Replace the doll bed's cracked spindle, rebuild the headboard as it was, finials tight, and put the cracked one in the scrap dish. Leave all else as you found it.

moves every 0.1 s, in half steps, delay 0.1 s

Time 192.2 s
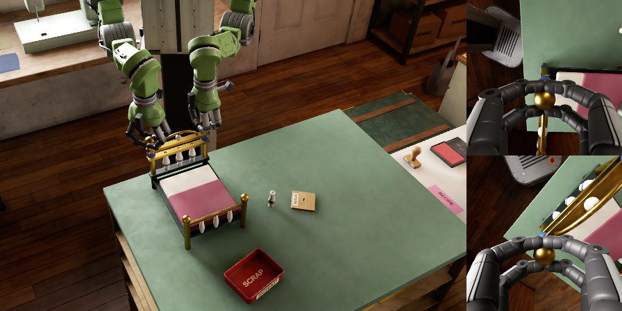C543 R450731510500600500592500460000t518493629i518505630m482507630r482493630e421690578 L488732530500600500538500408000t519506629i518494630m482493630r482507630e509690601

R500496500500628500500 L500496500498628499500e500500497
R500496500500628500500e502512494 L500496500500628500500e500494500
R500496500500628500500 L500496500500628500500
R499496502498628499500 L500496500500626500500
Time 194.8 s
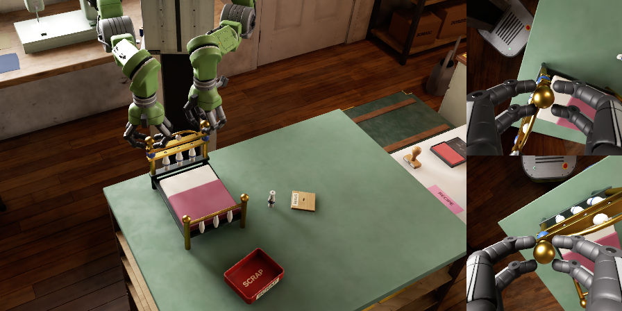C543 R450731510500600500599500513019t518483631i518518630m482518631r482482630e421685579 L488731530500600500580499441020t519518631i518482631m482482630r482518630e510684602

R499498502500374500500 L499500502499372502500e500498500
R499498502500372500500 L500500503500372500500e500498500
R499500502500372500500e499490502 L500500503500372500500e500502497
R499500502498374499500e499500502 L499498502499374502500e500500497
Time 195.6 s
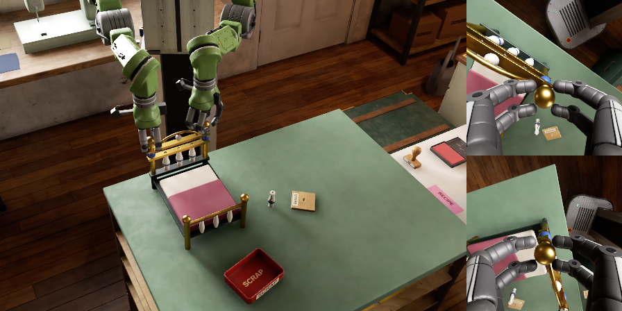C543 R450731510500600500464500593019t518483631i518518630m482518631r482482630e421680580 L488731530501600500540500592020t519518631i518482631m482482630r482518630e510684602

R499500502500372500500e500504500 L499498502499372502500e500498500
R499498502500374500500e500506500 L499498502499372502500e500498500
R500500503500372500500 L500500503500372500500e500504500
R499496502500372500500e500500500 L500498503500372500500e500498500
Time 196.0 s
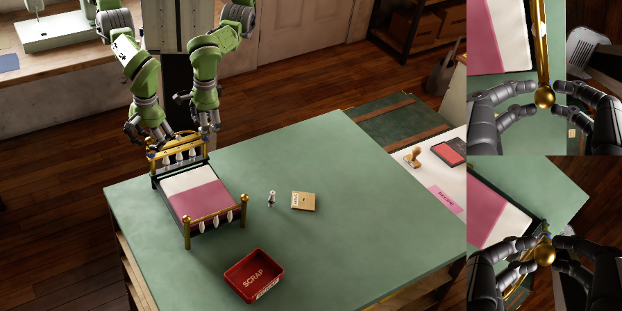C543 R450731510500600500402500519019t518483631i518518630m482518631r482482630e421679580 L488731530500600500443500582020t519518631i518482631m482482630r482518630e510684602

R500498503500372500500 L499498502500374500500e500498500
R500500503500382500500e500506500 L500500503500382500500
R500498503500422500500 L499498502499422502500
hold
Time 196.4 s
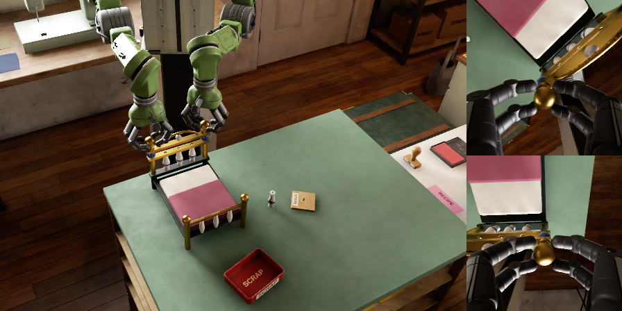C543 R450731510500600500421500439019t518483631i518518630m482518631r482482630e421680580 L488731530500600500401500512020t519518631i518482631m482482630r482518630e510683602

R499498502 L499498502500494500500
hold
hold
Rt500502500i500497500m500497500r500503500 Lt500497500i500503500m500502500r500497500
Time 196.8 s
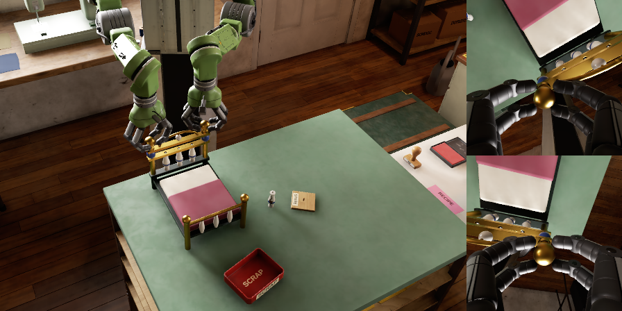C543 R450731510500600500424500435019t518483631i518518630m482518631r482482630e421680580 L488731530500600500400500505020t519518631i518482631m482482630r482518630e510682602

R499498502498500499500t500504500i500495500m500495500r500505500 Lt500495500i500505500m500505500r500495500
Rt500504500m500495500r500505500 Li500505500
Rt500504500i500495500m500495500r500505500 Lt500496500i500505500m500505500r500495500
Rt500503500i500495500m500495500r500505500 Lt500497500i500505500m500505500r500495500
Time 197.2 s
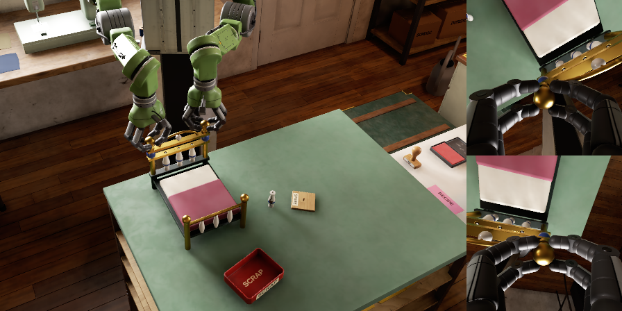C543 R450731510500600500424500435010t518487631i518513630m482513631r482487631e420680580 L488731530500600500400500506009t519513631i518487631m482487630r482513630e510682602

Rt500503500i500495500m500495500r500500499 Lt500497500i500505500m500505500r500495500
Rt500504500i500495500m500500499r500499500 Lt500496500i500502500m500499500r500500499
R500500503500508500500t500499500i500495500m500501500 L499500502498508499500t500501499i500501499m500501499r500499499
R500500503501550498500t500500499i500499499m500498499r500501499 L499500502498550499500t500498497i500506496m500506496r500493496
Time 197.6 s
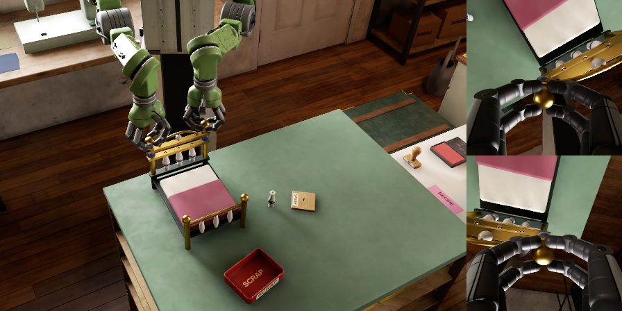C543 R450731510500600500423500436002t518490631i518508631m482511631r482487631e420680580 L488731530500600500400500507004t519510631i518490631m482489631r482511630e510683602

R500500503501596498500t500503497i500495496m500492496r500507496e500506497 L500500503500596500500t500495496i500512493m500512494r500488494e498522496
R499500502500622500500t500508496i500490493m500487493r500512494 L500498503500622500500t500492495i500514491m500514492r500486492
R500498503500626500500t500509495i500488492m500484491r500514492 L499498502500626500500
R500496503500626500500i500489493r500513493 L499496502500628500500t500493496i500514491m500513492r500486491
